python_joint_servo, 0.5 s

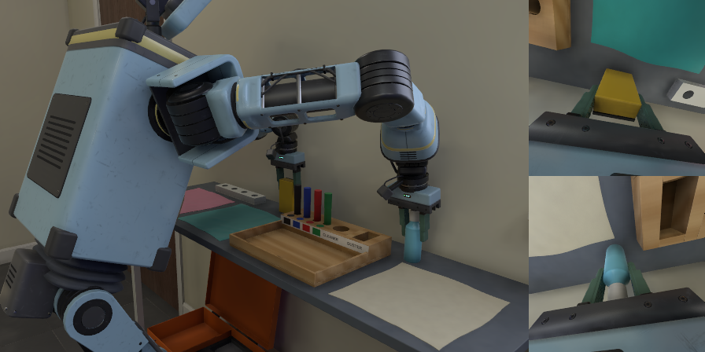R joints -45 122 41 92 -84 51 -150, 535 -428 69, 18 0 -98, 0 100 0, 38. L joints 103 14 -90 78 -104 84 -114, 557 38 83, 9 0 -100, -1 100 0, 62. Torso joints 437. Base. Camera -398 -989 452, 62 75 -23, 77 -64 0
right.servo_j([-0.788, 2.137, 0.719, 1.613, -1.470, 0.888, -2.617])
right.gripper.move(0.038)
left.servo_j([1.804, 0.240, -1.563, 1.364, -1.813, 1.467, -1.994])
left.gripper.move(0.062)
torso.move(0.437)
base.move(0.000, 0.000, 0.000)

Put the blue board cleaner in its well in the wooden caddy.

right.servo_j([-0.684, 2.112, 0.721, 1.646, -1.438, 0.980, -2.634])
right.gripper.move(0.034)
left.gripper.move(0.058)
